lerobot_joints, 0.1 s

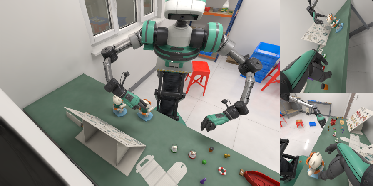R joints 53 60 -56 93 114 -74 -29, 418 -196 990, -45 22 -87, 49 87 -3, 74, tips 15 2 124, 24 91 125, 7 91 125, -10 41 65, -22 39 59. L joints 26 62 -42 95 115 -44 -86, 469 220 893, 30 -23 -93, -18 94 -29, 12, tips 15 -28 125, 15 -66 125, 6 -43 74, -10 -40 66, -22 -39 59. Torso joints 339. Base. Camera 982 -60 1619, -71 -16 -68, -20 98 -2
{"right_j1.pos": 52.7, "right_j2.pos": 60.2, "right_j3.pos": -56.1, "right_j4.pos": 93.1, "right_j5.pos": 114.1, "right_j6.pos": -74.0, "right_j7.pos": -29.4, "right_grip.pos": 77, "right_thumb_x.pos": 15.0, "right_thumb_y.pos": 1.9, "right_thumb_z.pos": 124.4, "right_index_x.pos": 23.8, "right_index_y.pos": 91.1, "right_index_z.pos": 125.4, "right_middle_x.pos": 6.5, "right_middle_y.pos": 91.2, "right_middle_z.pos": 124.9, "right_ring_x.pos": -9.8, "right_ring_y.pos": 41.0, "right_ring_z.pos": 64.9, "right_little_x.pos": -21.5, "right_little_y.pos": 39.5, "right_little_z.pos": 58.8, "left_j1.pos": 26.0, "left_j2.pos": 62.1, "left_j3.pos": -42.3, "left_j4.pos": 95.2, "left_j5.pos": 114.5, "left_j6.pos": -43.6, "left_j7.pos": -86.3, "left_grip.pos": 12, "left_thumb_x.pos": 14.7, "left_thumb_y.pos": -27.8, "left_thumb_z.pos": 124.6, "left_index_x.pos": 15.2, "left_index_y.pos": -66.2, "left_index_z.pos": 125.4, "left_middle_x.pos": 6.2, "left_middle_y.pos": -43.2, "left_middle_z.pos": 73.9, "left_ring_x.pos": -10.2, "left_ring_y.pos": -40.3, "left_ring_z.pos": 65.7, "left_little_x.pos": -21.7, "left_little_y.pos": -38.6, "left_little_z.pos": 59.3, "t1.pos": 339.2, "forward.pos": 0.0, "left.pos": 0.0, "turn_left.pos": 0.0}

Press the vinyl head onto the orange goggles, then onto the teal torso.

{"right_j1.pos": 56.0, "right_j2.pos": 58.8, "right_j3.pos": -54.3, "right_j4.pos": 83.9, "right_j5.pos": 115.5, "right_j6.pos": -81.2, "right_j7.pos": -33.9, "right_grip.pos": 77, "right_thumb_x.pos": 15.5, "right_thumb_y.pos": 2.5, "right_thumb_z.pos": 124.5, "right_index_x.pos": 24.3, "right_index_y.pos": 91.4, "right_index_z.pos": 125.3, "right_middle_x.pos": 6.5, "right_middle_y.pos": 90.9, "right_middle_z.pos": 124.8, "right_ring_x.pos": -9.8, "right_ring_y.pos": 40.0, "right_ring_z.pos": 65.9, "right_little_x.pos": -21.3, "right_little_y.pos": 39.5, "right_little_z.pos": 58.5, "left_j1.pos": 26.0, "left_j2.pos": 62.0, "left_j3.pos": -42.3, "left_j4.pos": 95.2, "left_j5.pos": 114.6, "left_j6.pos": -43.6, "left_j7.pos": -86.3, "left_grip.pos": 13, "left_thumb_x.pos": 14.8, "left_thumb_y.pos": -28.2, "left_thumb_z.pos": 124.6, "left_index_x.pos": 15.0, "left_index_y.pos": -65.4, "left_index_z.pos": 125.7, "left_middle_x.pos": 5.8, "left_middle_y.pos": -43.1, "left_middle_z.pos": 73.7, "left_ring_x.pos": -10.3, "left_ring_y.pos": -40.4, "left_ring_z.pos": 65.0, "left_little_x.pos": -21.3, "left_little_y.pos": -38.4, "left_little_z.pos": 59.3, "t1.pos": 339.2, "forward.pos": 0.0, "left.pos": -0.1, "turn_left.pos": 0.0}
